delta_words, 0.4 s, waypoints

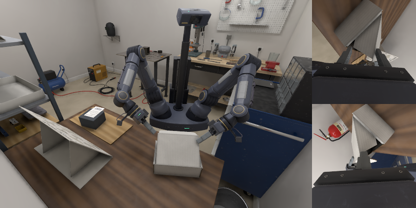R -8 481 507, 70 61 -36, -23 68 69, 0. L 220 513 480, -77 61 -18, -37 -67 -64, 66. Base. Camera 640, 1 53 85, 100 -1 0

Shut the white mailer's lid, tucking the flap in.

R right 54 up 2 away 30 tipnear 8 cw 5 tipleft 4 L away 1 tipaway 0 close 1 B500500500
